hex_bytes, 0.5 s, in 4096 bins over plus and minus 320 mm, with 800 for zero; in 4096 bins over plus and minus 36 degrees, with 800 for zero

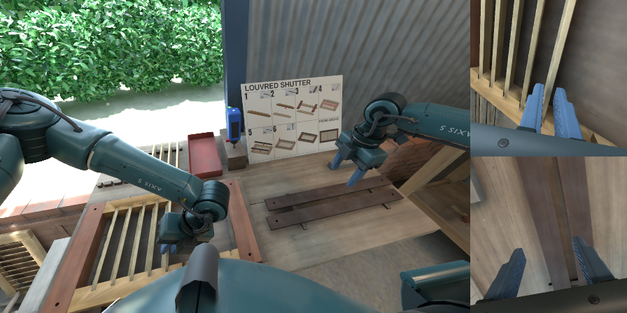R 324 387 340, 0 100 -1, 23 0 -97, 60. L -161 452 154, -57 81 -12, 79 58 18, 14. Base. Head -9 43. Camera 493, 0 68 73, 100 0 0

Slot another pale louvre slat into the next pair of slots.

800800800800800800756A7574B8025767F07EED1A800800800800800
